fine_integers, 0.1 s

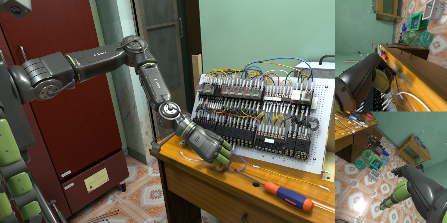R 521 32 295, 0 0 -100, 100 0 0, 96, tips 15 -12 123, 21 106 124, 4 106 125, -13 107 122, -28 104 102. L 473 501 13, 38 55 -74, -88 47 -10, 0, tips 21 -44 80, 17 -47 124, 6 -43 75, -10 -40 66, -22 -39 59. Camera 767 28 425, -68 63 -38, 71 69 -12
52125,3180,29534,-22229,-22197,32,9600,1493,-1201,12307,2112,10563,12425,394,10631,12533,-1256,10666,12163,-2816,10434,10224,47317,50109,1301,-12892,20733,3725,0,2141,-4391,8027,1732,-4695,12421,628,-4306,7484,-1016,-4013,6596,-2207,-3913,5940

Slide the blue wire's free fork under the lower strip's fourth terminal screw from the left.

52158,3200,29517,-22228,-22199,23,9600,1492,-1200,12307,2112,10562,12425,393,10631,12533,-1256,10666,12164,-2816,10434,10224,47449,50053,1148,-12804,20794,3683,0,2141,-4401,8021,1643,-4938,12500,634,-4319,7520,-1014,-3974,6643,-2224,-3862,5942
